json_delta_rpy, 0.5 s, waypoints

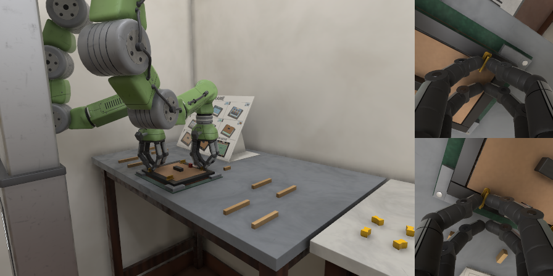R 411 -30 887, 0 2 -100, -46 89 2, 1, tips 20 -8 146, 18 9 148, -18 9 145, -18 -6 146. L 271 89 887, 0 0 -100, -47 88 0, 1, tips 17 9 146, 18 -8 148, -18 -8 145, -18 7 145. Base. Camera -194 -743 1167, 64 74 -19, 75 -66 -2

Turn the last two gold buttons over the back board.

{"right": {"position": {"x": 0.1, "y": 0.1, "z": -0.1}, "rotation": {"roll": -0.2, "pitch": 0.0, "yaw": 0.2}, "grip": 0.13, "thumb": {"thumb_x": -1.0, "thumb_y": -8.0, "thumb_z": 0.0}, "index": {"index_x": 0.0, "index_y": 7.2, "index_z": -1.4}, "middle": {"middle_x": 0.0, "middle_y": 7.7, "middle_z": 0.4}, "ring": {"ring_x": 0.0, "ring_y": -11.1, "ring_z": 0.4}}, "left": {"position": {"x": 0.0, "y": 0.0, "z": -0.3}, "rotation": {"roll": 0.2, "pitch": 0.0, "yaw": 0.0}, "grip": 0.12, "thumb": {"thumb_x": 1.0, "thumb_y": 6.2, "thumb_z": -0.2}, "index": {"index_x": 0.0, "index_y": -8.2, "index_z": -1.4}, "middle": {"middle_x": 0.0, "middle_y": -9.0, "middle_z": 2.2}, "ring": {"ring_x": 0.0, "ring_y": 8.7, "ring_z": 1.4}}, "base": {"forward": -0.1, "left": 0.0, "turn_left": 0.0}}
